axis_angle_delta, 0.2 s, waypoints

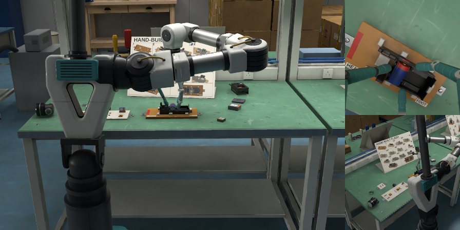R 378 -292 850, 3 0 -100, 5 -100 0, 51, tips 0 -30 200, 30 17 200, -28 16 200. Base. Camera -1201 -416 1398, 93 8 -35, 8 -100 -2

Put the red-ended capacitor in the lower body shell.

position: 0.7 3.4 4.7; rotation: 0.07 0.04 -1.00 1.6; gripper: 5.0; thumb: 0.0 0.0 0.0; index: -0.3 -0.2 0.0; middle: 0.1 0.0 0.0
base: 0.0 0.0 0.0
